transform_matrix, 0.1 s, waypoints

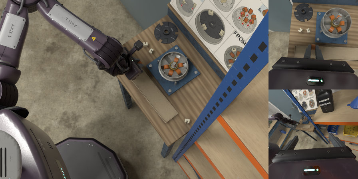R 348 -391 316, 52 69 -51, 54 -72 -43, 110. L 505 226 65, 47 11 -88, 12 -99 -6, 14. Base. Camera 332 -192 1291, 9 26 -96, 89 -46 -4
right matrix: 0.665 0.539 0.516 0.348 0.053 -0.724 0.688 -0.391 0.745 -0.431 -0.510 0.316; gripper: 0.110
left matrix: 0.876 0.123 0.466 0.505 0.082 -0.991 0.108 0.226 0.475 -0.057 -0.878 0.065; gripper: 0.014
base: 0.000 0.000 0.000

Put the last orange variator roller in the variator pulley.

right matrix: 0.665 0.540 0.517 0.348 0.053 -0.724 0.688 -0.391 0.745 -0.430 -0.510 0.316
left matrix: 0.885 -0.176 0.430 0.527 -0.194 -0.981 -0.002 0.219 0.423 -0.081 -0.903 0.074; gripper: 0.007
